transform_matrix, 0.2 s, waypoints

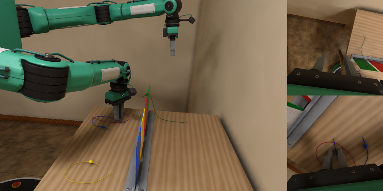R 541 180 20, 0 -1 -100, -48 -88 1, 15. L 742 428 266, 10 1 -100, 7 -100 0, 50. Camera 769 -623 465, -14 91 -38, 99 17 4
right matrix: 0.880 -0.475 -0.005 0.541 -0.475 -0.880 -0.006 0.180 -0.001 0.008 -1.000 0.020; gripper: 0.015
left matrix: 0.993 0.067 0.099 0.742 0.067 -0.998 0.007 0.428 0.099 0.000 -0.995 0.266; gripper: 0.050

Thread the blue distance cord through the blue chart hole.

right matrix: 0.880 -0.475 -0.003 0.541 -0.475 -0.880 -0.006 0.179 0.000 0.007 -1.000 0.014
left matrix: 0.992 0.066 0.104 0.742 0.066 -0.998 0.006 0.428 0.104 0.001 -0.995 0.266
